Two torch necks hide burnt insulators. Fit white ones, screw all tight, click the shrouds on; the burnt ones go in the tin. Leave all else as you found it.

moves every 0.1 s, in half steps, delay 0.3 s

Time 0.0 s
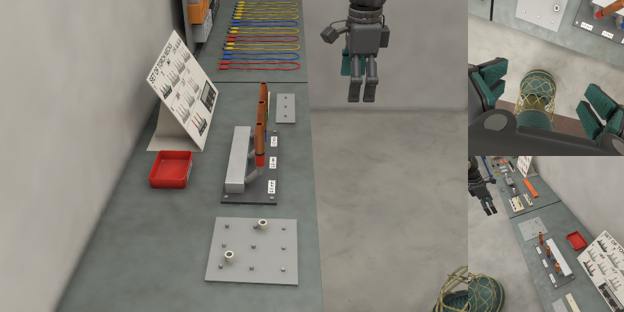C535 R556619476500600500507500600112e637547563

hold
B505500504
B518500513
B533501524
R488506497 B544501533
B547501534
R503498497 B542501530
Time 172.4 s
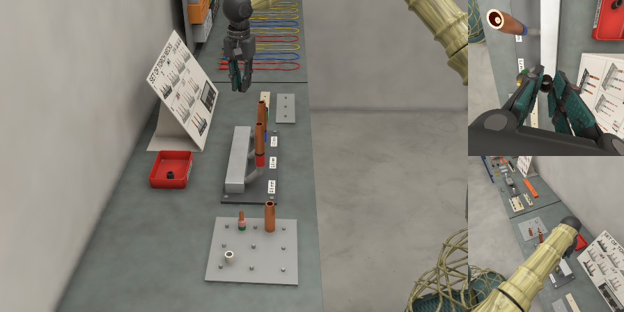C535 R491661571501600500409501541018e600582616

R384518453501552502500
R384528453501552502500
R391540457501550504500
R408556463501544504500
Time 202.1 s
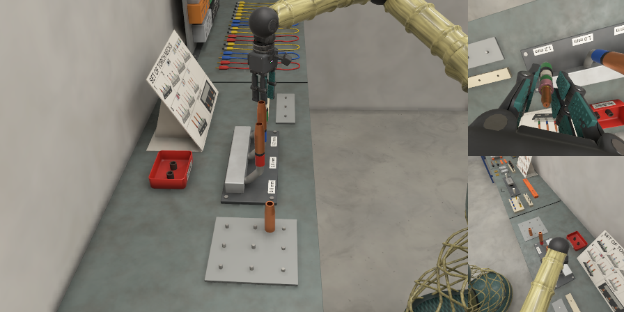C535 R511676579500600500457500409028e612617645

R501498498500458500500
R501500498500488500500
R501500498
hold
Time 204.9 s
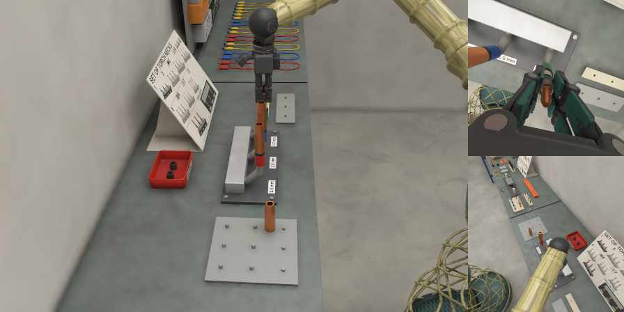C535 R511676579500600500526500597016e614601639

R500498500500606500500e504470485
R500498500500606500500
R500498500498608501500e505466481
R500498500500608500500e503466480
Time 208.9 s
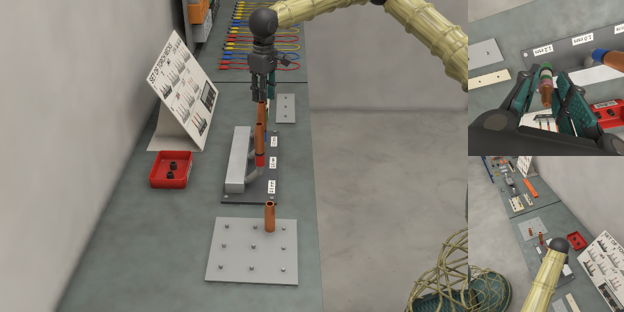C535 R511677579500600500455500411028e612617645

R500500500500454500500
hold
hold
R501498498500500500500
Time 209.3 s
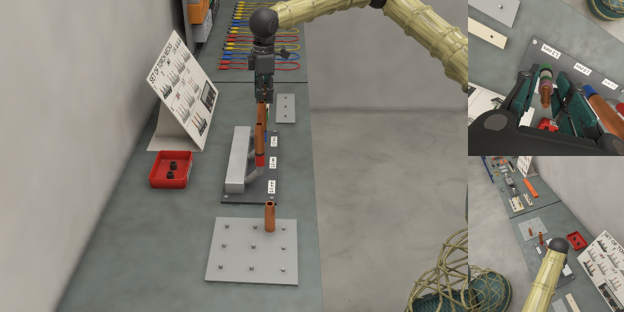C535 R511677580500600500520500402028e612619646

hold
hold
R501500498500522500471
R501500498500548500500
R501498498500574500500e501494498
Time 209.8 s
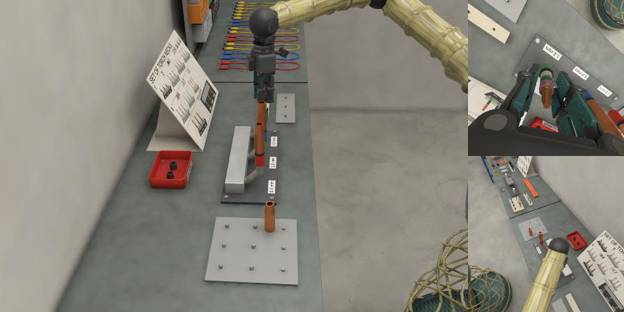C535 R511677580500600500522500402028e612619646

R501498498500592500500
R501498498500600500500
R501498498500600500500e504490499
R501498498498602499500
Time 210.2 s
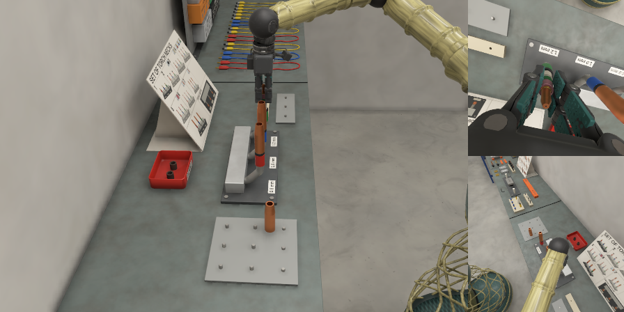C535 R511677579500600500472500404016e612617645

R501498498498602499500
R501498498500602500500e503488497
R501498498500602500500
R501498498498602499500
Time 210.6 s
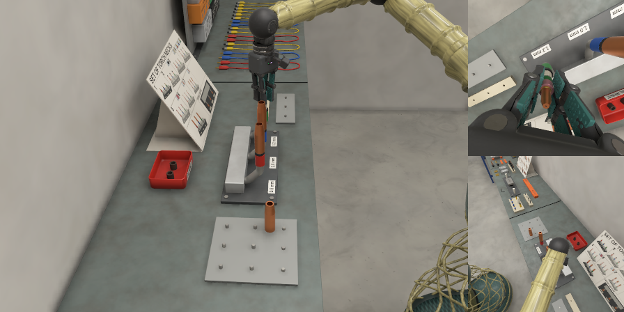C535 R511677579500600500419500442016e612615645

R501498498500604500500e503486497
R501498498500606500500
R500498500498606501500
R500498500499606502500e503484495
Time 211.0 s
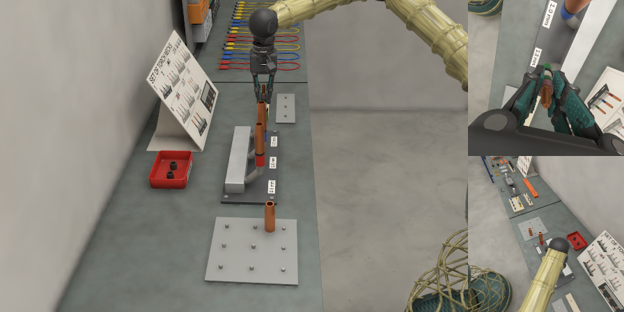C535 R511677579500600500403500524016e613611643

R500498500500606500500
R500498500498608499500
R500498500500608500500e504482493
R500498500500606500500
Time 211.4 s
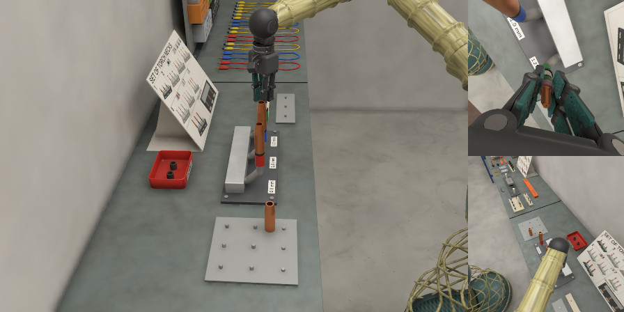C535 R511677579500600500449500586016e613607642

R500498500498606501500
R500498500499606502500e504476491
R500498500500606500500
R500498500498608499500e503476488
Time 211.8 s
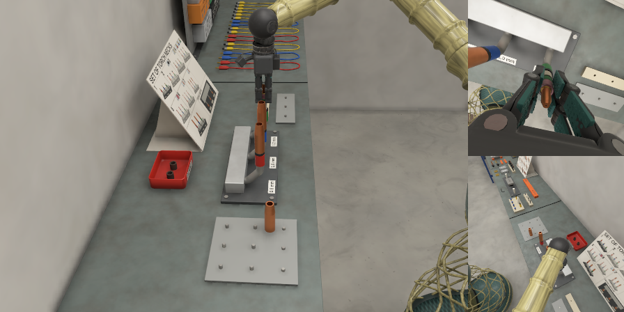C535 R511677579500600500526500597016e614602640

R500498500500606500500
R500498500500606500500e504470485
R500498500500606500500
R500498500499608502500e505466481
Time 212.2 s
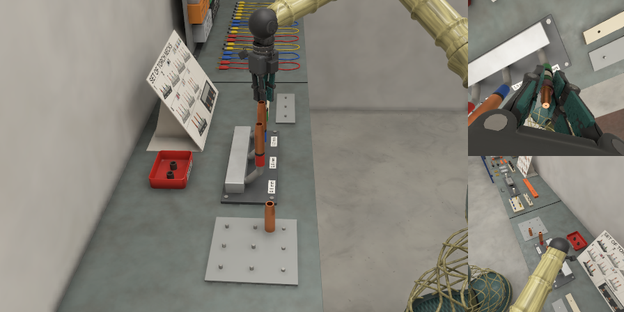C535 R511677579500600500587500549016e614597637

R500498500499608502500
R500498500500610500500e505462474
R500498500500590500500
R500498500500548500500
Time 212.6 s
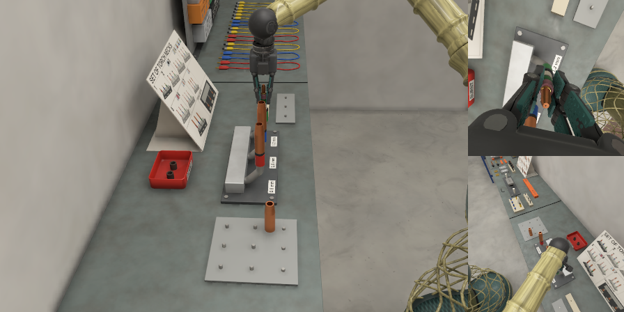C535 R511677579500600500596500472016e615589632

hold
hold
R500498500500476500512
R500498500500452500500e501522519
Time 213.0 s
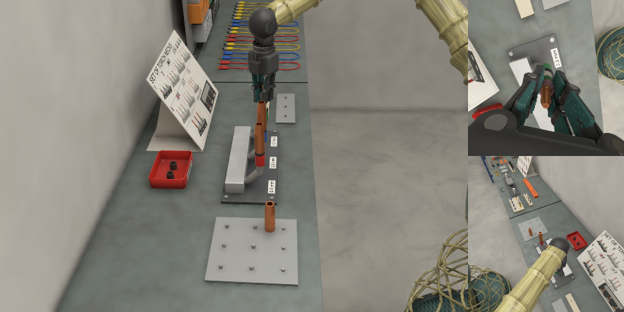C535 R511677579500600500576500435016e615585629

R500498500500424500500
R500500500500404500500e497538526
R501500498500396500500e497542526
R501500498502394501500e498540524
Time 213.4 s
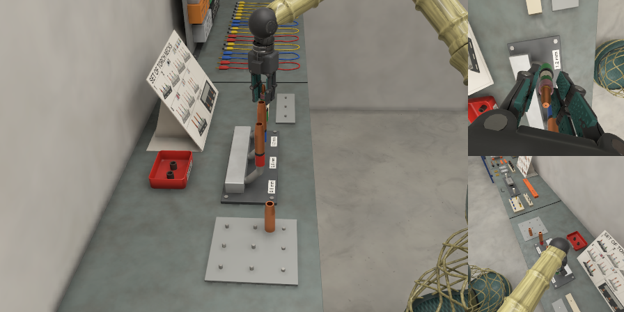C535 R511677580500600500593500463028e615588632

R501500498502392501500
R501498498500392500500e497532518
R501500498500394500500
R500500500502394501500e496532515
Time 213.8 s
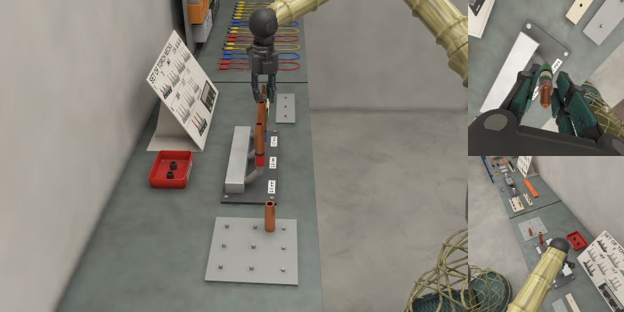C535 R511677580500600500592500540028e615596637

R501500498502394501500
R501500498500394500500
R501498498500394500500e497522510
R501498498502394501500
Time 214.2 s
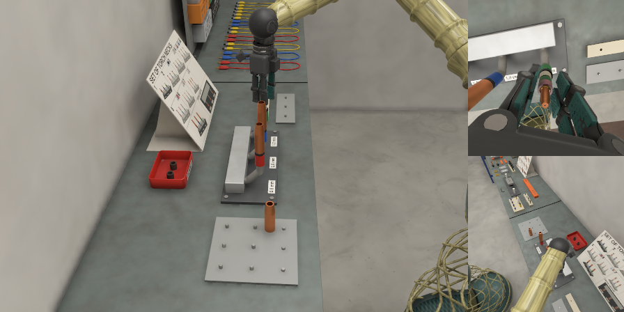C535 R511677580500600500535500594028e614603640

R501500498502394501500e496524509
R501500498502394501500
R501500498500392500500e497524510
R501498498500392500500
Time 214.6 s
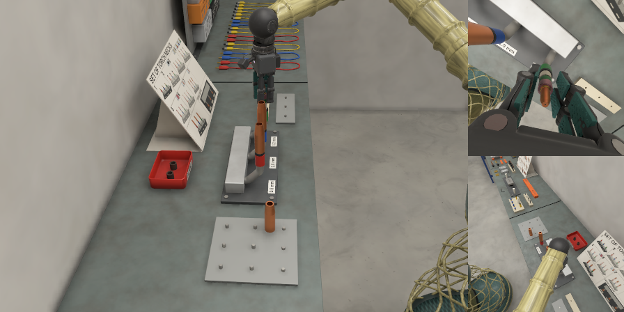C535 R511677580500600500458500591028e613607642

R501500498502394501500
R501498498502394501500e497518505
R502500499502394501500
R500500500500396500500
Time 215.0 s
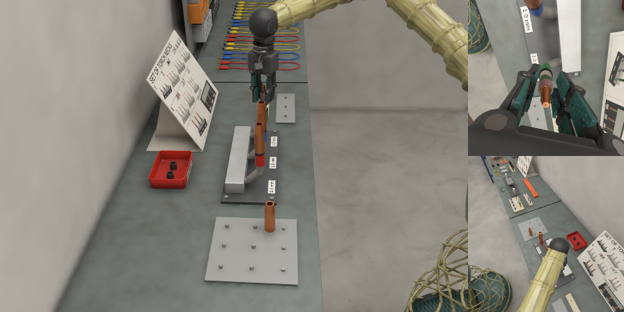C535 R511677580500600500406500534028e613611643

R501498498500398500500e497516505
R501498498502398501500
R501500498502398501500
R501500498500398500500e497514503
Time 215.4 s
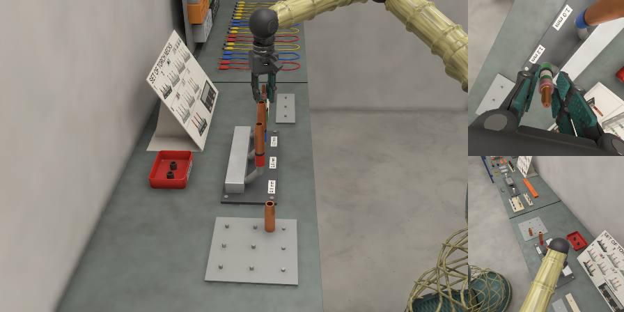C535 R511677579500600500410500457028e612615644

R501500498500400500500
R502500501502398501500
R502500501502398501500e499514504
R501498498500414500500
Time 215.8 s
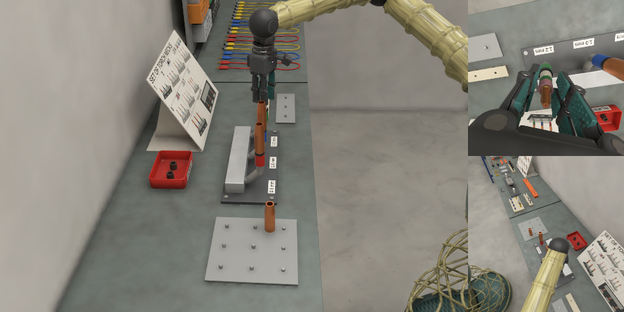C535 R511677579500600500464500407028e612617645

R501498498500454500500
R501498498500486500500
hold
hold
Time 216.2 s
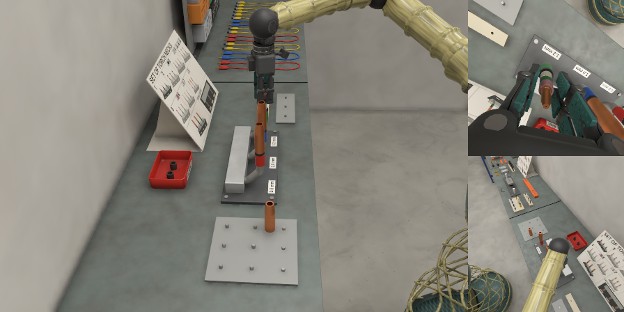C535 R511677580500600500521500402028e612619646

R500500500
R500500500500502500471
R501498498500518500500
R501498498500540500500
R501498498500566500500e500498500
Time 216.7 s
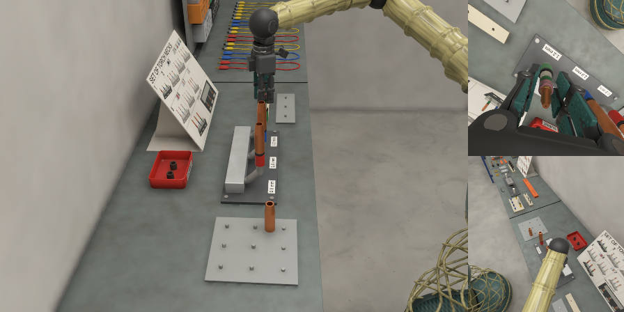C535 R511677580500600500522500402028e612619646

R501498498500588500500
R501498498500600500500
R501498498500602500500
R501498498500602500500e501488496
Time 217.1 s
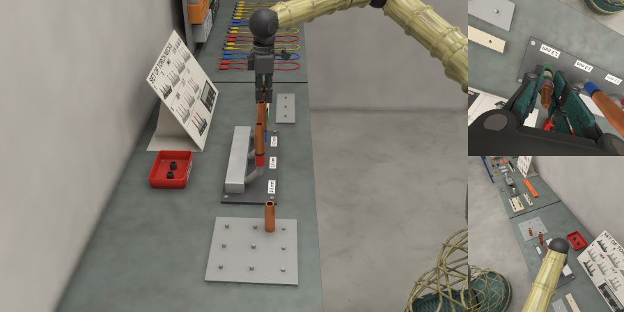C535 R511677579500600500485500401017e612618645

R501498498500602500500
R501498498498602499500e503488497
R501498498498600499500
R500498500500602500500e503488497
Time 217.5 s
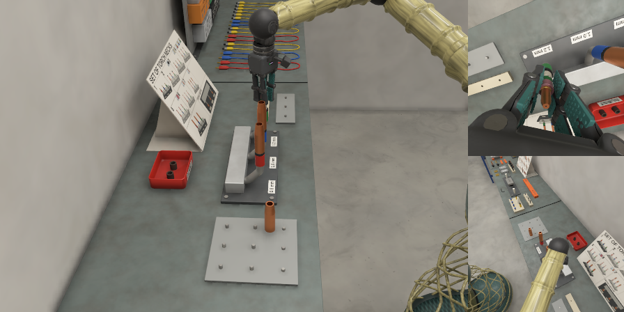C535 R511677579500600500421500439017e612615644

R500498500500604500500
R500498500500606500500e503488497
R500498500499606502500
R500498500498606501500
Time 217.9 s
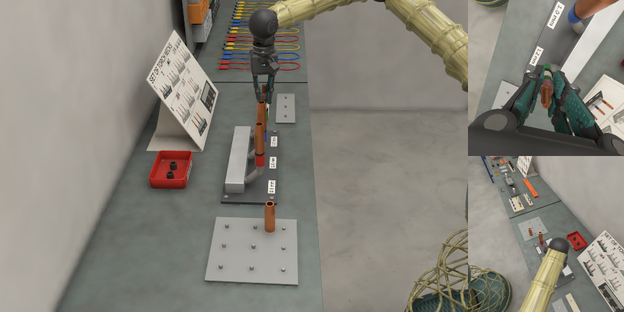C535 R511677579500600500401500510017e613612643

R500498500498606499500e503482495
R500498500500608500500
R500498500500608500500e502482492
R500498500498608499500
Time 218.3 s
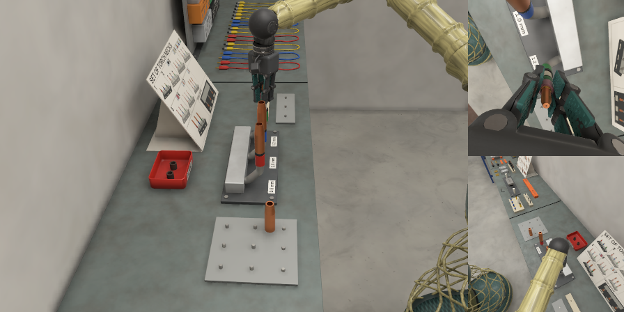C535 R511677579500600500437500578017e613608642

R500498500498606499500e504478491
R500498500498606499500e504478491
R500498500499606502500
R500498500499608502500e505476489
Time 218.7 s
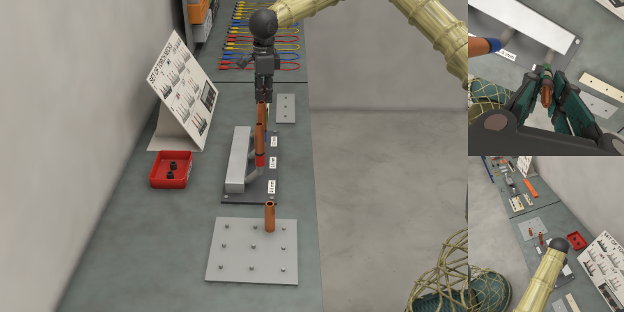C535 R511677579500600500513500599016e614603640

R500498500499606502500
R500498500498606501500e506472487
R500498500499606502500e504472486
R500498500500606500500
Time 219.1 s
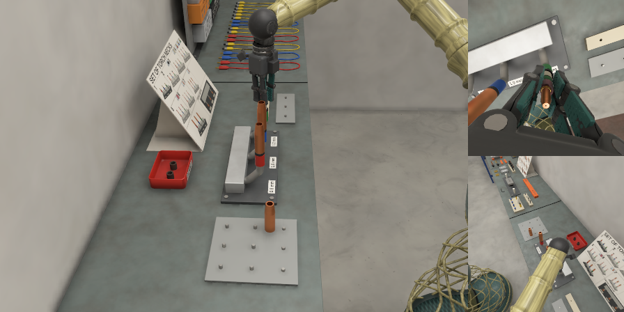C535 R511677579500600500580500561016e614598637

R500498500500606500500e504464478
R500498500500608500500
R500498500500598500500e504464476
R500498500500558500500
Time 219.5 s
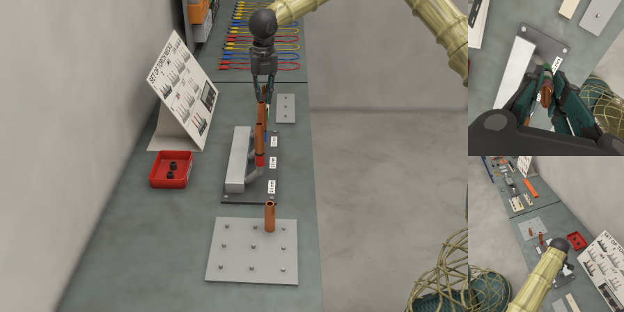C535 R511677580500600500599500486016e615591633

hold
R500496500500502500500
hold
R500496500500494500512
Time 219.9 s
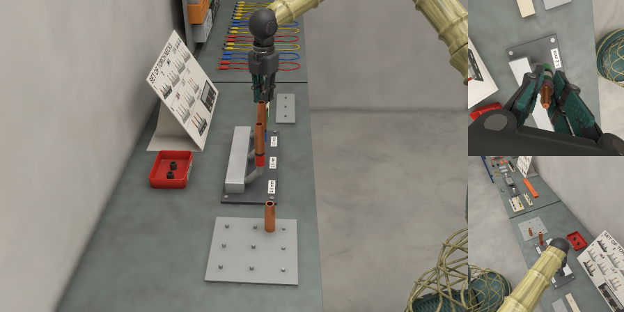C535 R511677580500600500576500436016e615586630

R500496500500474500500
R500498500500450500500e500522516
R502496499500422500500
R501500498500402500500e499538527
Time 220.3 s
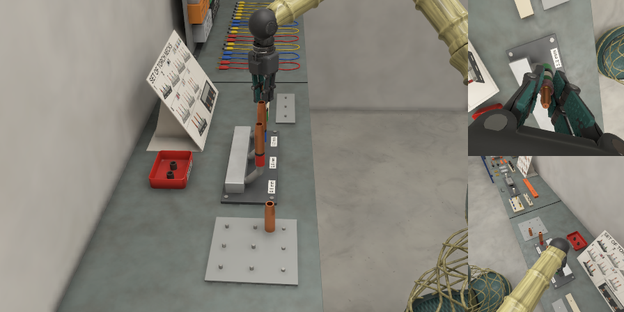C535 R511677580500600500578500438020e615586630

R501500498502392501500
R500500500500390500500e498538522
R501498498500390500500e498538522
R501500498500392500500
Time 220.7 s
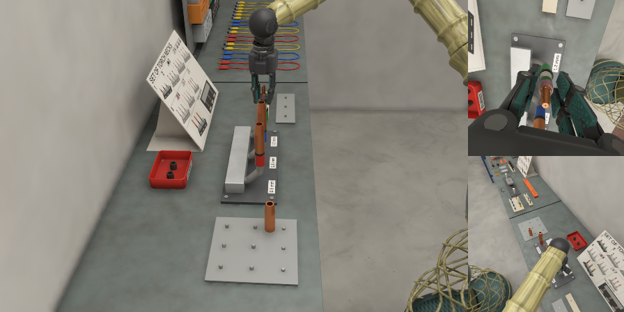C535 R511677580500600500600500494029e615593635

R501500498502394501500e496528514
R501500498502396501500
R501500498502396501500e497526512
R501498498500396500500
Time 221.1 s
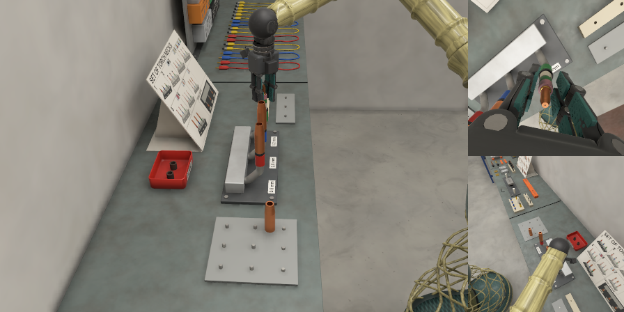C535 R511677580500600500573500569029e614600639

R501500498500396500500e497526512
R501498498502396501500
R501500498502396501500e496522507
R501498498500396500500
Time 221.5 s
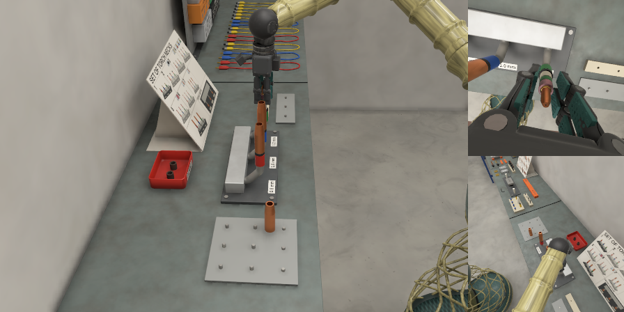C535 R511677580500600500504500600029e614606641

R501500498500398500500e498520508
R501500498502396501500
R501500498502396501500e496520507
R501498498502398501500
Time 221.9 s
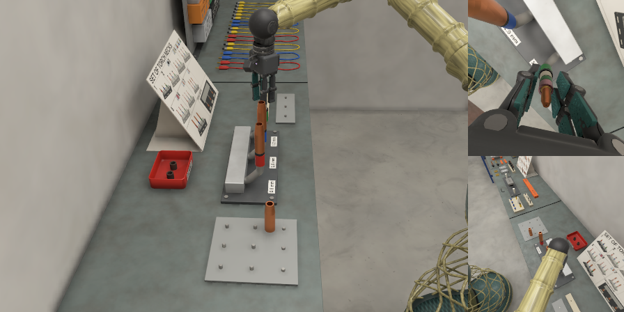C535 R511677579500600500440500580029e613609642

R502500501500396500500
R502500501500396500500e498516506
R501498498502396501500
R501500498502396501500e497514503
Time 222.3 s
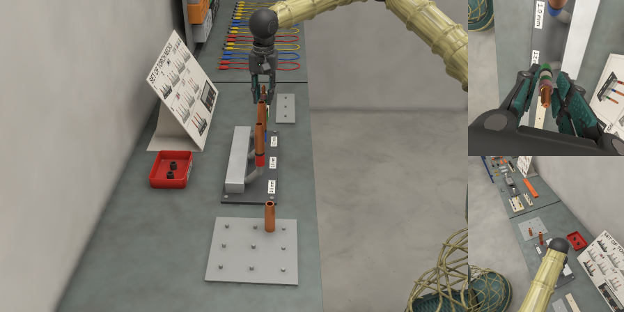C535 R511677579500600500400500505029e613613644

R501498498502396501500
R501500498500396500500e497514503
R501498498500396500500
R501500498502396501500e500516506
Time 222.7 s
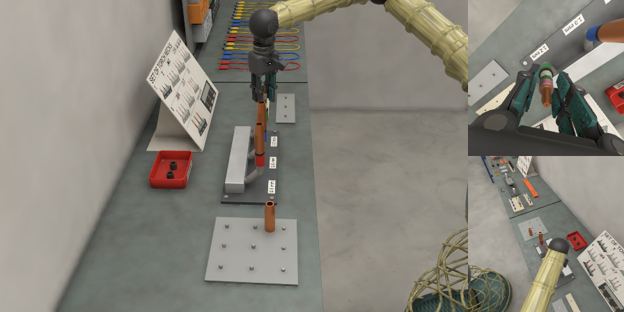C535 R511677579500600500425500434029e612616645

R502500501502406501500
R500500500500444500500
R501498498500480500500
hold
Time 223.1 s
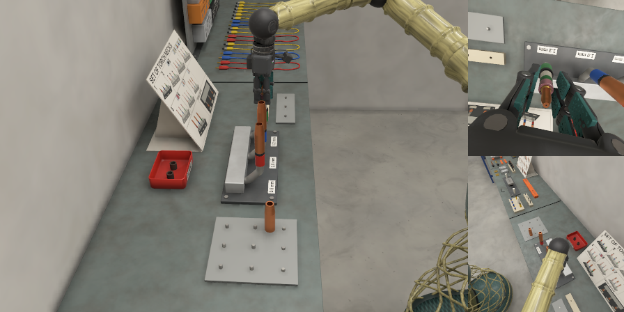C535 R511677579500600500492500400029e612619646

R501498498
R500500500500506500471
R500500500500526500500
R501498498500550500500
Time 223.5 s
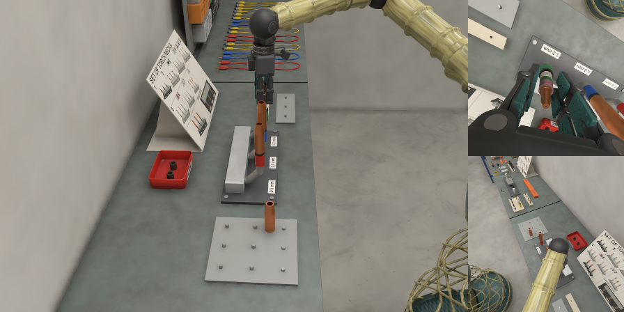C535 R512677579500600500509500400029e612619646

R501498498500576500500e501494498
R501498498500596500500
R501498498498604499500
R501498498498604499500e502490499
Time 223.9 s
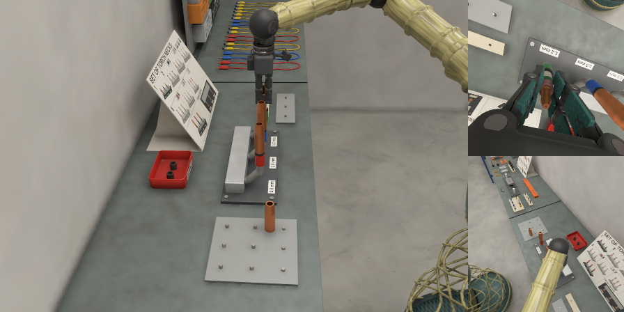C535 R511677579500600500483500402016e612618645

R501498498500604500500
R501498498500604500500
R501498498498606499500e503488497
R501496498498606499500
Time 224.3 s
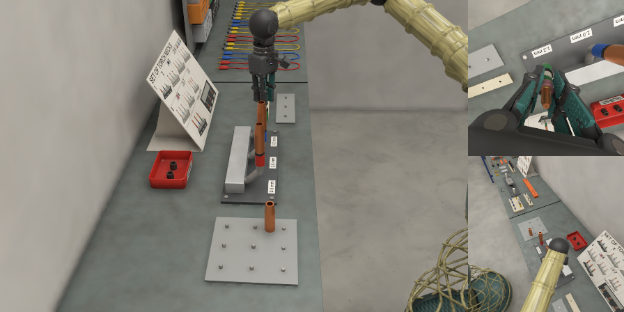C535 R511678579500600500419500441016e612615645

R500496500498606499500e503488497
R501498498500604500500
R501498498500604500500e503486495
R500498500499606502500
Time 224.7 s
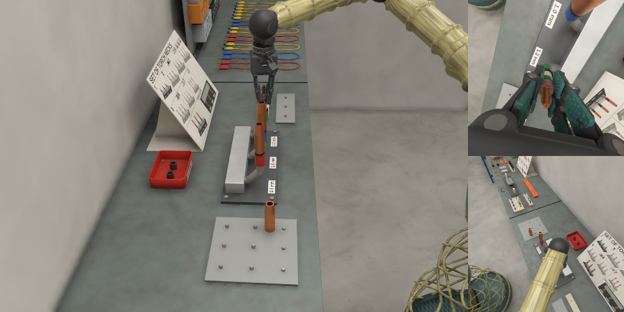C535 R511678579500600500401500516016e613612644

R500498500498604501500e503484495
R500498500498606499500
R500498500498606499500e503484495
R500498500500606500500
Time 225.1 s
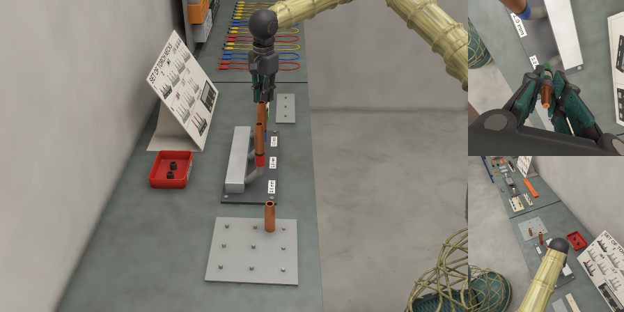C535 R511678579500600500441500581016e613608642

R500498500500602500500e504482493
R501498498500500500500
hold
hold
